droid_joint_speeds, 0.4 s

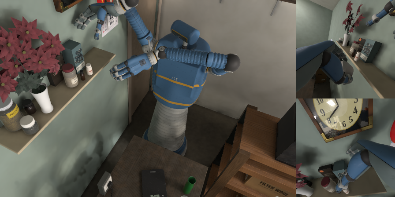R joints 170 31 49 86 88 111 -38, 592 -474 1907, 72 -23 -66, -31 -95 0, 154, tips 26 -17 196, 37 167 199, 7 168 200, -22 168 194. L joints 133 14 81 107 60 43 -45, 574 -293 1668, 12 -79 -61, -97 4 -25, 77, tips 27 -20 198, 37 -120 200, 7 -125 200, -22 -119 194. Torso joints 529. Camera 1495 299 2590, -63 -24 -74, -42 90 6

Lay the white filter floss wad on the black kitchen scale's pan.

[0.00, 0.00, 0.00, 0.01, 0.00, 0.00, 0.00, 0.00, 0.000, 0.000, 0.000, 0.000, 0.000, 0.000, 0.000, 0.000, 0.000, 0.000, 0.000, 0.000, -0.21, 0.25, -0.15, 0.20, -0.38, 0.05, 0.15, 0.60, 0.000, 0.000, 0.000, 0.000, 0.000, 0.000, 0.000, 0.000, 0.000, 0.000, 0.000, 0.000, 0.002]
